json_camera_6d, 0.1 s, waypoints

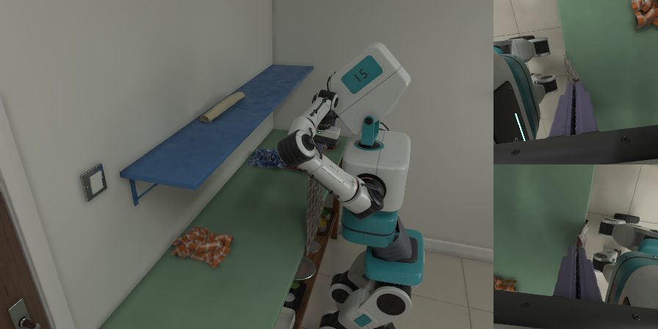R 331 -97 1648, -10 87 49, 93 26 -27, 2. L 238 12 1435, -10 87 49, -93 -26 27, 3. Base. Camera 999, -4 -90 -44
{"right": {"position": [0.331, -0.097, 1.648], "rotation": [0.359, -0.429, 0.829, 0.928, 0.258, -0.269], "gripper": 0.002}, "left": {"position": [0.238, 0.012, 1.435], "rotation": [-0.362, 0.426, -0.829, -0.927, -0.256, 0.273], "gripper": 0.003}, "base": [0.000, 0.000, 0.000]}

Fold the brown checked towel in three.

{"right": {"position": [0.288, -0.053, 1.689], "rotation": [0.367, -0.428, 0.826, 0.917, 0.314, -0.245], "gripper": 0.005}, "left": {"position": [0.195, 0.058, 1.474], "rotation": [-0.362, 0.421, -0.832, -0.918, -0.315, 0.240], "gripper": 0.005}, "base": [0.000, 0.000, 0.000]}
